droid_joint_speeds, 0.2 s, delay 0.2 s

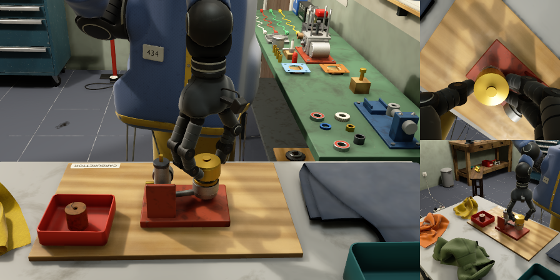R joints 136 0 -114 108 -51 36 -122, 588 204 116, 1 2 -100, 80 -60 0, 46, tips 0 -35 176, 15 34 178, -15 34 177. Torso joints 463. Camera 1281 349 563, -85 -17 -49, -22 98 3

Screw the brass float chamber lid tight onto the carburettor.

[-0.02, 0.00, -0.01, 0.00, 0.01, -0.03, 0.00, 0.79, 0.000, 0.000, 0.000, 0.000, 0.000, 0.000, 0.000, 0.000, 0.000, 0.000]
